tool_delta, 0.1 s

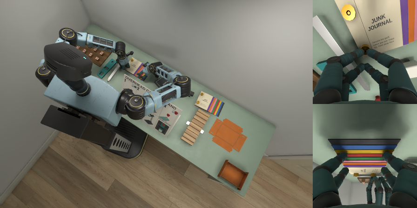R -125 1219 648, -48 82 32, -54 0 -84, 69, tips 18 -43 131, 19 43 131, -19 44 131, -19 -44 131. L -270 1208 681, -7 100 -4, 57 1 -82, 4, tips 19 11 129, 19 -10 129, -19 -5 131, -19 4 131. Base. Camera 2009, -2 95 30, 100 2 0

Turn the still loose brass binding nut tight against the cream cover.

R504500505499500500504t501498500i500502500m500500500r500500500 L504490504506499577496t500481490i500529481m500535473r500464472 B500500500
